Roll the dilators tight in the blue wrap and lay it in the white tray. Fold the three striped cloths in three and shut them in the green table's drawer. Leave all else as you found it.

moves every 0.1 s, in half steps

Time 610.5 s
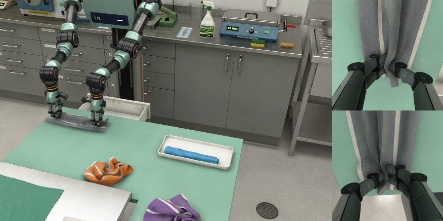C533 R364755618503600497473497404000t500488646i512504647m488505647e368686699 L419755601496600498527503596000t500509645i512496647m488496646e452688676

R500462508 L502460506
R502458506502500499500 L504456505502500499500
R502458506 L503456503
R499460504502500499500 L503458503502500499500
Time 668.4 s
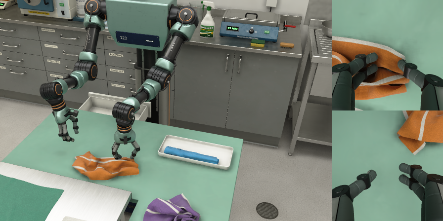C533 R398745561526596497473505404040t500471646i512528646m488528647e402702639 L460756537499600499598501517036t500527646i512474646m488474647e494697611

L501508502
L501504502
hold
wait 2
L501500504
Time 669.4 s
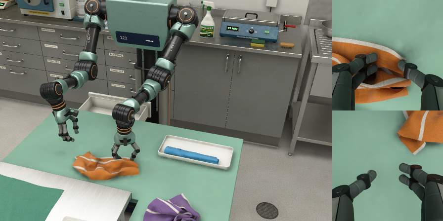C533 R398744561526596497473505404040t500471646i512528646m488528647e402702639 L460758537499600499598502517036t500527645i512474646m488475646e494697611

hold
hold
Lm500499500
Lt500501500
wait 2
Lt500496500i500505500m500504500
hold
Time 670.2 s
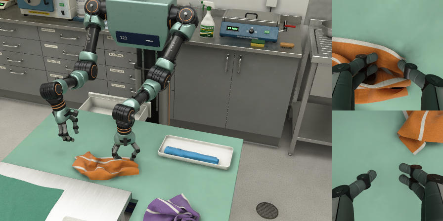C533 R398745561526596497473505404040t500471646i512528646m488528647e402702639 L460758537499600499598501517033t500526645i512476646m488475646e494697611

hold
Lt500496500i500505500m500504500
L501506504i500505500
Lt500497501m500503501
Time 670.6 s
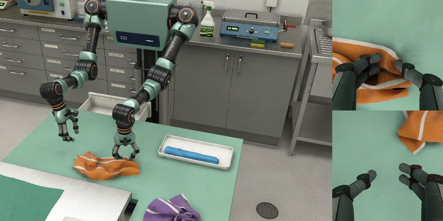C533 R398744561526596497473505404040t500471646i512528646m488528647e402702639 L460758537499600499598501517024t500521645i512482646m488479646e494697610

Lt500497501i500505500m500503501
Lt500497501i500505500m500503501
L503506503t500496500i500505500m500504500
Lt500495500i500505500m500505500
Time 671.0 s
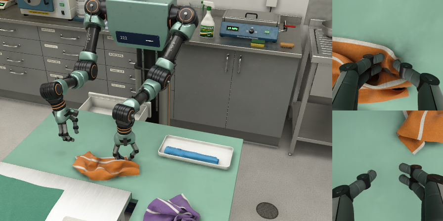C533 R398745562526596497473505404040t500471646i512528646m488528647e402702639 L460758537499600499598501517016t500517645i512487646m488483646e494696610

Lt500495500i500505500m500505500
Lt500496500i500505500m500504500
Lt500496500i500505500m500504500
Lt500496500i500505500m500504500
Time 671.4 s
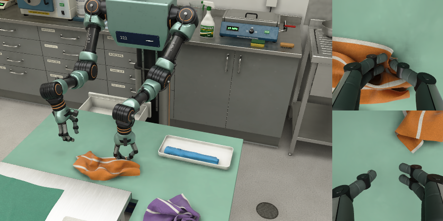C533 R398745561526596497473505404040t500471646i512528646m488528647e402702639 L460758537499600499598502517007t500513645i512492647m488487646e494696610

Lt500496500i500505500m500504500
Lt500496501i500505500m500504501
Lt500501500i500506499m500504500
Li500506499m500505500
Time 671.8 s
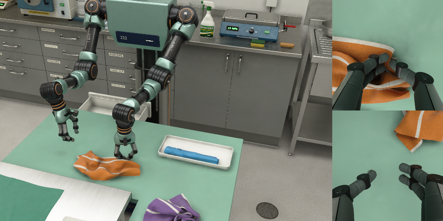C533 R398744562526596497473505404040t500471646i512528646m488528647e402702639 L459757537499600499598502517003t500512646i512495648m488489647e494696610

L503506503t500500499m500506499
L504506505m500506499
Lt500499500m500506500
Lm500506500
Li500502499m500502499
